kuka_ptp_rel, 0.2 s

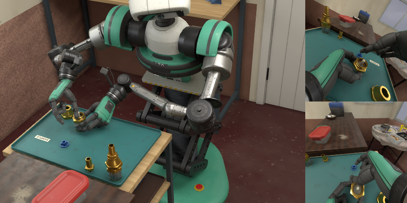R joints 51 57 -26 131 45 -80 88, 544 -167 93, 24 51 -83, 90 -43 0, 25, tips 15 19 125, 15 75 126, 6 44 74, -10 40 66, -21 39 60. L joints 77 12 -88 116 -3 -89 152, 488 -163 34, 47 -73 -50, -84 -54 1, 33, tips 15 -24 124, 24 -71 125, 6 -72 125, -10 -43 56, -22 -42 51. Torso joints 141. Base. Camera 1493 730 1019, -71 -41 -57, -47 88 -6

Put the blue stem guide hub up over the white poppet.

R: PTP_REL {A1 -1.21, A2 -3.82, A3 -3.15, A4 -1.85, A5 -9.98, A6 -0.97, A7 7.88}
R: GRIP(27.6)
L: PTP_REL {A1 0.01, A2 -0.06, A3 -0.02, A4 0.00, A5 -0.02, A6 -0.06, A7 -0.01}
L: GRIP(18.0)
